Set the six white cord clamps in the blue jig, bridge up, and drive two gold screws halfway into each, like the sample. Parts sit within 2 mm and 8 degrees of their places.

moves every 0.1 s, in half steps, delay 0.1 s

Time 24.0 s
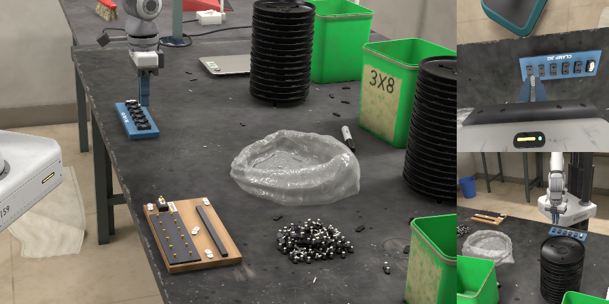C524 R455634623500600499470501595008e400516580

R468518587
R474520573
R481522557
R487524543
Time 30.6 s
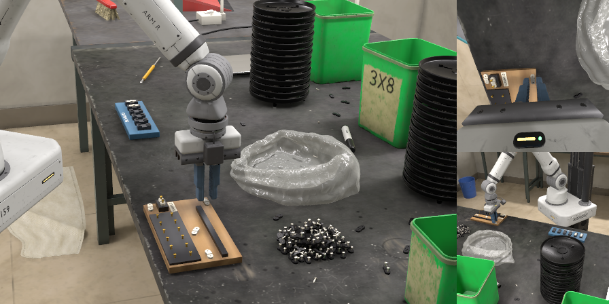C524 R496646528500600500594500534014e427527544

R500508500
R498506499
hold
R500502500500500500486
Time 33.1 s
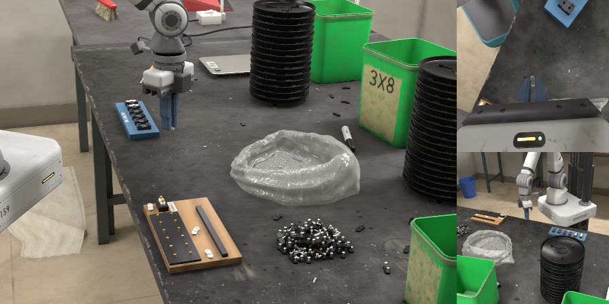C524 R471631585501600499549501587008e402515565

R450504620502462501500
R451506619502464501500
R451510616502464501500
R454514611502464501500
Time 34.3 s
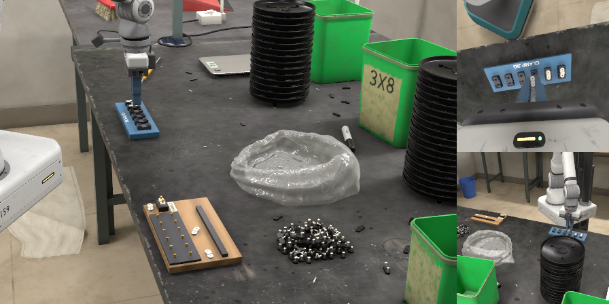C524 R449641637500600499473500596008e403520588

R499510502501490498500
hold
hold
R500504500
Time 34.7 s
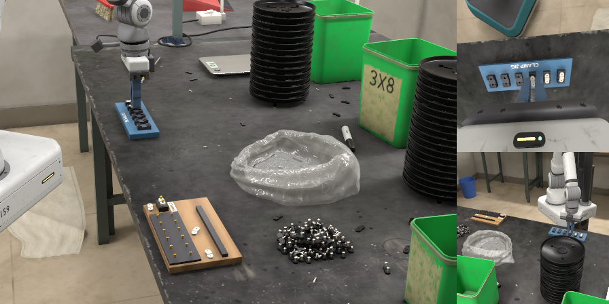C524 R449643637500600500469500595008e403520588

R500508500
R500510500
R500508500
R500506500
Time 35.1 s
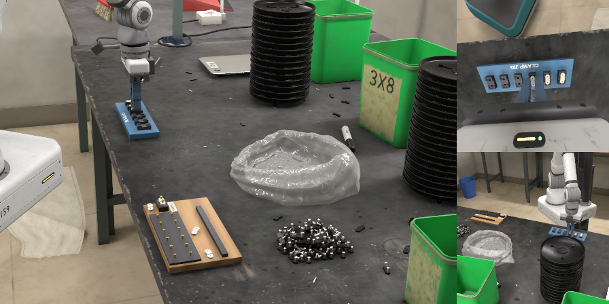C524 R449644637501600500469500595008e404520589

R500504500
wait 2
R500502500499500502510
R500502500499500502506
R500502500500500500500
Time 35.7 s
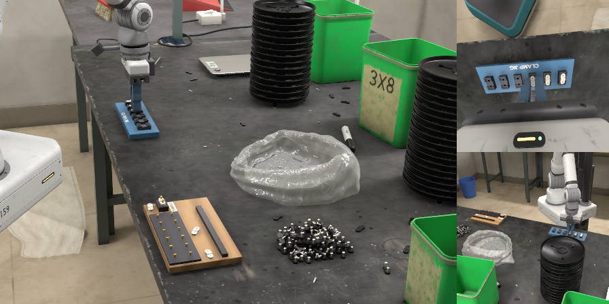C524 R449645638500600500469500595008e404521590

hold
R500500500
R500498500
hold
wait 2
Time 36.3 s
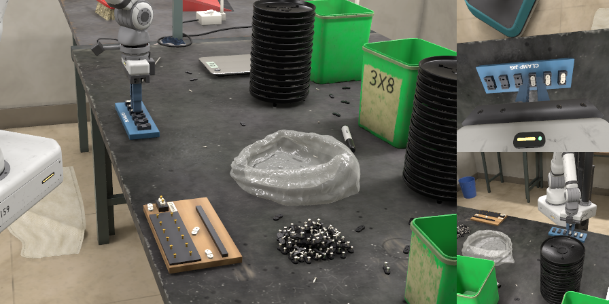C524 R449645637500600500469500595014e404521589

R500486500
R501472496500500500516
R503462477500502500500
R507460455
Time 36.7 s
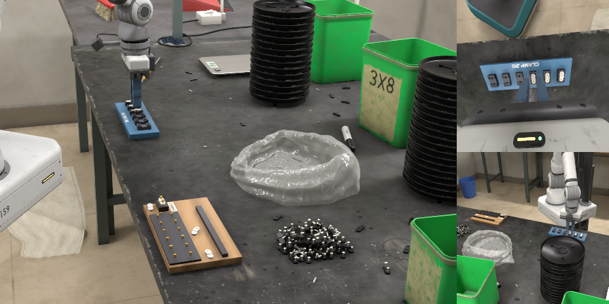C524 R449640636500600500469500595016e402519586

R512464429500502500500
R517470407500504500500
R520476389
R523482379500504500500
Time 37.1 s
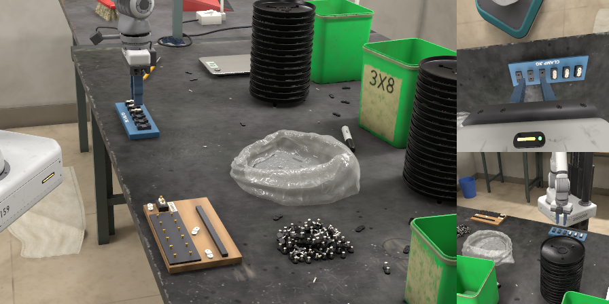C524 R453633617500600500471500596030e396514574

R524486374
R522490373
R522494373497502500500
R525496373497504500500
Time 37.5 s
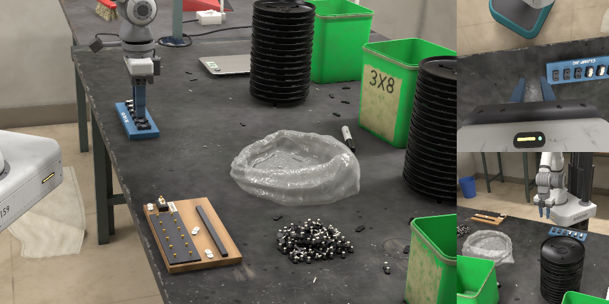C524 R457631590500600501473499596030e392512564

R525500373498504499500
R524502372498504499500
R522506373
R524510374499502502500
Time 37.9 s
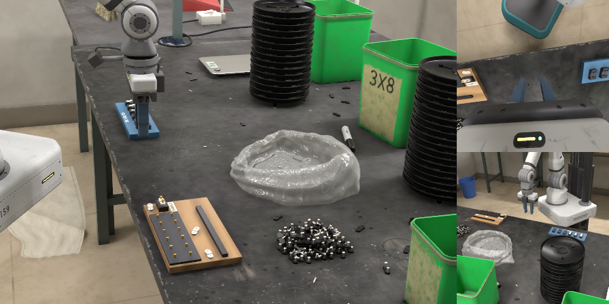C524 R462631564500600501476499597030e392512558

R524512377499504502500
R524514382
R521518395498502499500
R517520407498502499500
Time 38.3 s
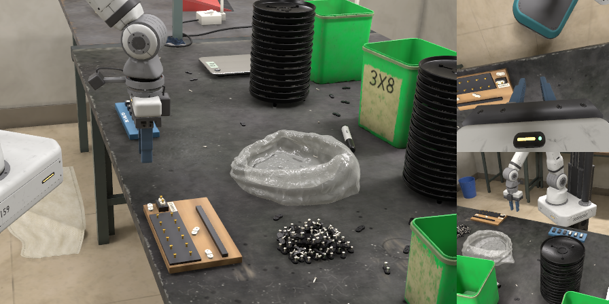C524 R467634539500600501478499597030e399514552

R516522421498504499500
R514524433
R512526449497502500500
R507526465497504500500
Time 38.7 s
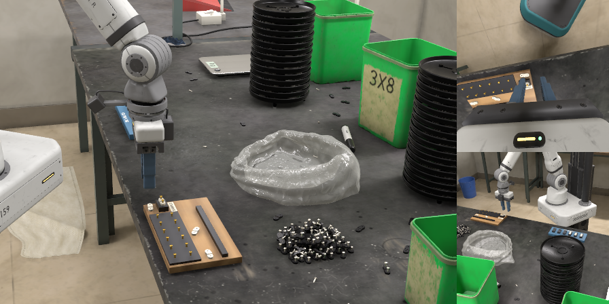C524 R470639525500600501480499598030e406516546

R503522480
R502518491
R500510497
hold
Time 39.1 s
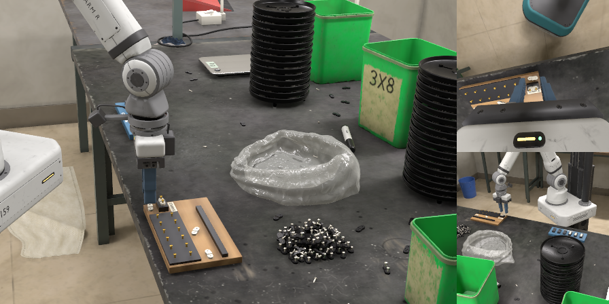C524 R470643522500600500481500598030e409518544

hold
hold
R502506501
R502512501500498500500
R500516500
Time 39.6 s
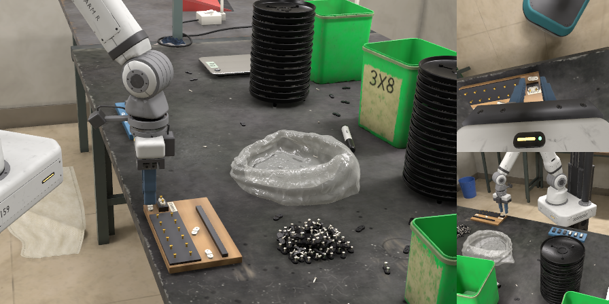C524 R470644522500600500481500598030e410518544

R500514500500498500500
R500510500
R500508500
R500506500
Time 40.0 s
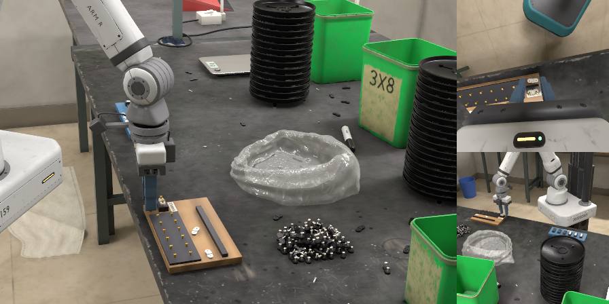C524 R470646522500600500480500598030e412519543

R500506500
hold
R498502499500500500470
hold
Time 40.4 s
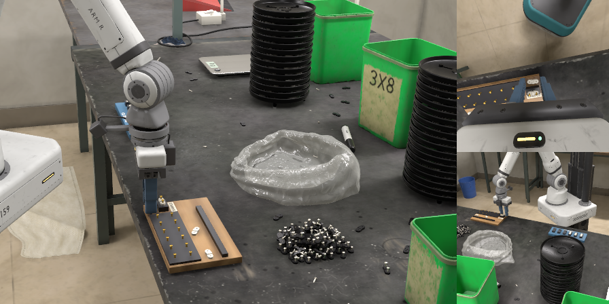C524 R470647522500600500480500598030e413519543

hold
hold
hold
hold
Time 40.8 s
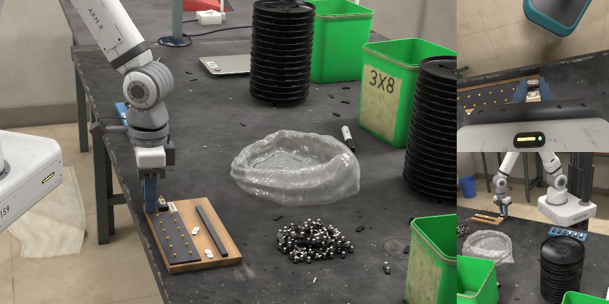C524 R470648522500600500480500598023e413519543

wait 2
R499486502
R499470504500502500500
R496456522500516500500
R494452544500530500500
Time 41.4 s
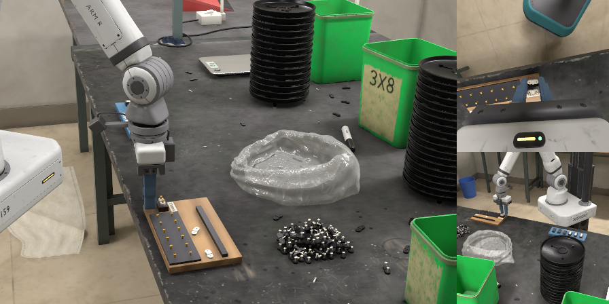C524 R470644523500600500482500598023e409517545

R488456574500536500500
R482462598500538500500
R479470618500538500500
R478478627502538501500
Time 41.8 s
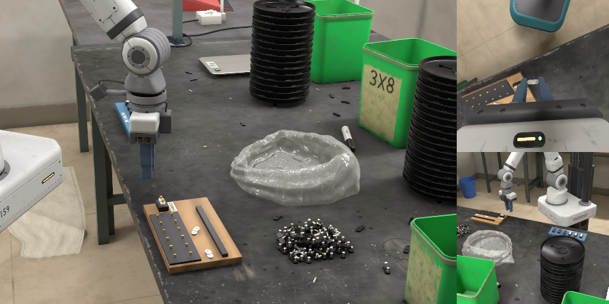C524 R467635540500600499508501600023e398513553

R477484631503538500500
R477490631503538500500
R475492633500538500500
R477498634502538501500
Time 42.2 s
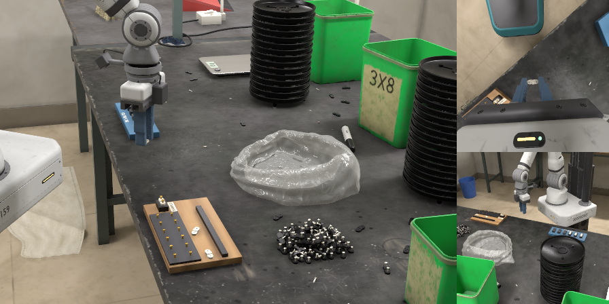C524 R462632567500600499536501593023e392512560

R477500634503538500500
R478504632503538500500
R478508630502538501500
R480514626502538501500
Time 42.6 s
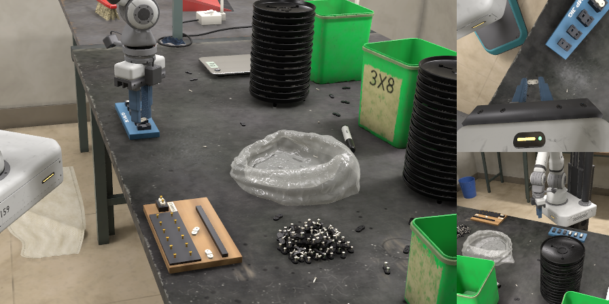C524 R457632595500600499560500580023e394513567

R480516616501538498500
R483518603501538498500
R485522587503538500500
R489526573502538501500
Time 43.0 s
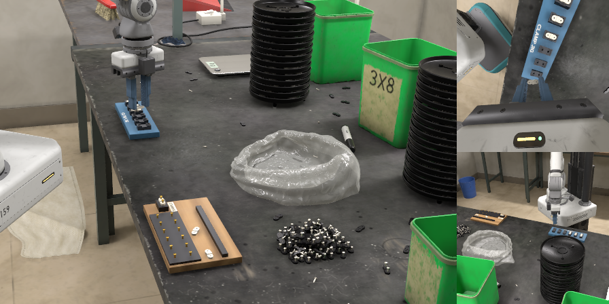C524 R453635619500600499580500560023e399516577

R491528557500538500500
R494526541501536498500
R496524522501528498500
R497518510502518501500
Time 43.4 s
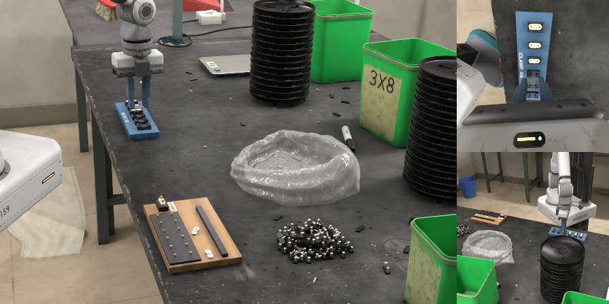C524 R451641629500600500593500537023e403518584

R499510504502510501500
R502502501500504500500
hold
R500500500
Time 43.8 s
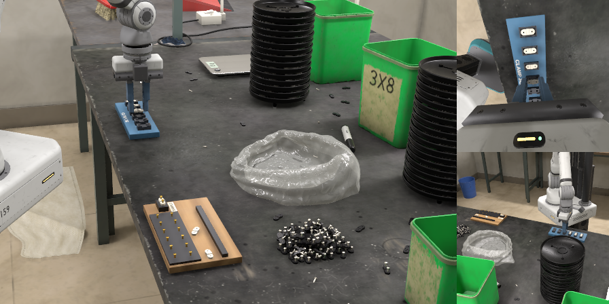C524 R451643630500600500595500531023e403519585

hold
R500506500
R501510498
R500510497
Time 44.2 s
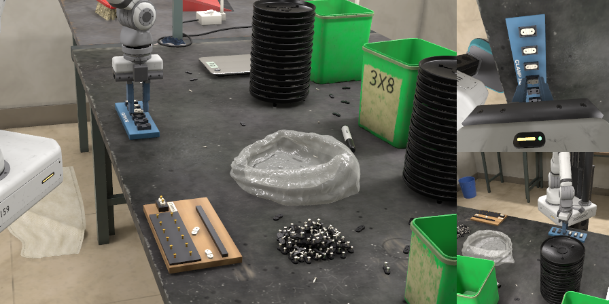C524 R452644630500600500595500531023e404519585

R498508499
R500506500
R500504500
hold
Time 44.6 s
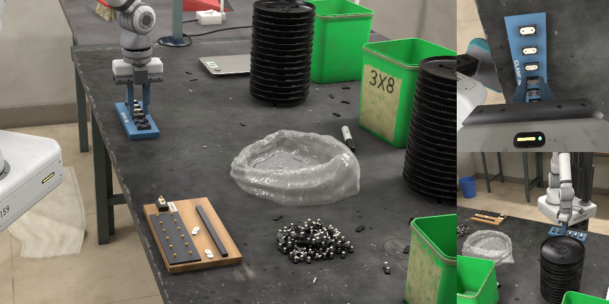C524 R451645630500600500595500531023e405520586

hold
R500502500500500500510
R500502500500500500506
hold
hold
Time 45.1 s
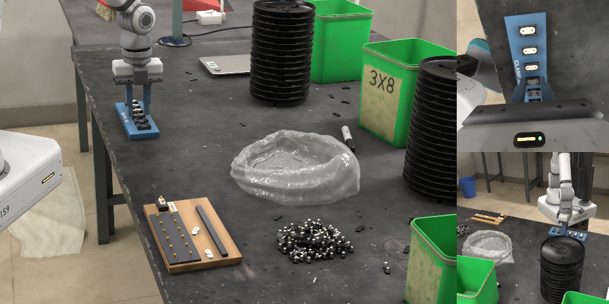C524 R451645630500600500595500531029e405519586

R500500500
R500498500
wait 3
R501484498500512500500
R502470494500524500500
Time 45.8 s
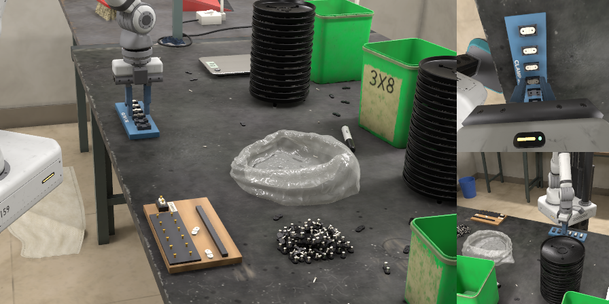C524 R451644630500600500595500530029e404519585

R508464473500530500500
R516464449500530500500
R524468423500530500500
R532472403500528500500
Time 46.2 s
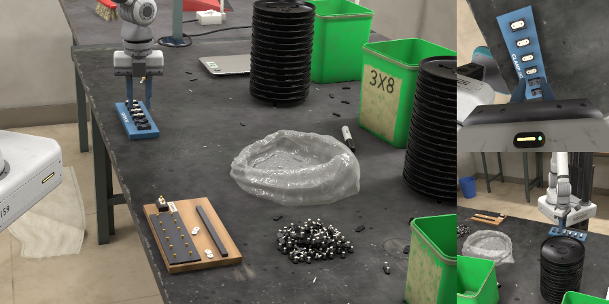C524 R454637623500600500600500509029e400516577

R539478388500528500500
R539482378497528500500
R540486374497528500500
R541488372498530499500
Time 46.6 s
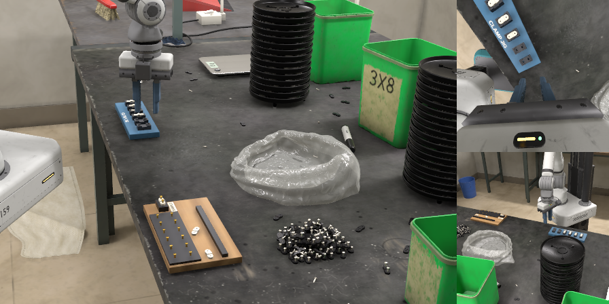C524 R462632599500600500599500488029e398514567

R542492373498530499500
R542494373498528499500
R542496373497528500500
R542498371499530502500
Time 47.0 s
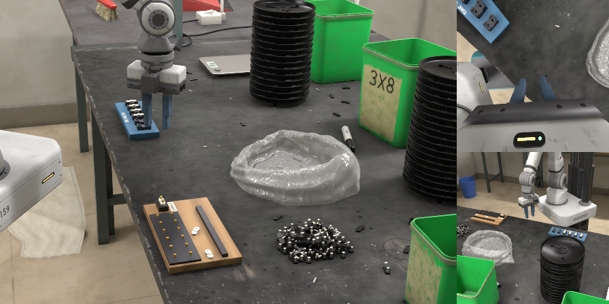C524 R470631572500600501594500467029e400514560

R542500371498528499500
R542504371498528499500
R542504373498528499500
R544506372497530500500
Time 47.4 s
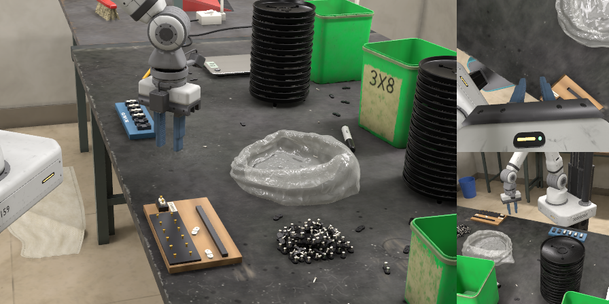C524 R479631545500600501585500448029e407516552

R544508372497530500500
R542510373498528499500
R541514375498528499500
R540516379497528500500
